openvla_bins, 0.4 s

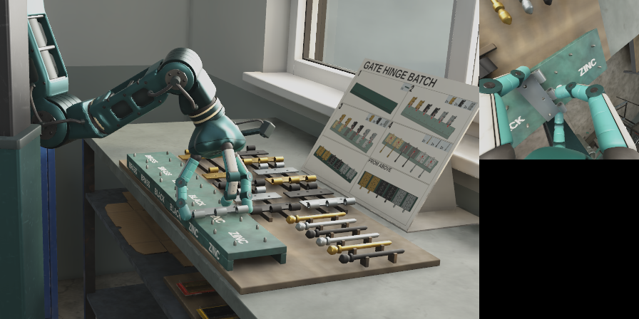R -23 79 1261, 15 97 -18, -59 -5 -81, 71, tips 0 -61 152, 1 1 139, -61 35 152. Base. Camera 476, 5 -96 -26

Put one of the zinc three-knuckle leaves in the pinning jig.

128 125 128 128 128 128 157 128 121 128 143 136 135 122 132 128 128 128 128
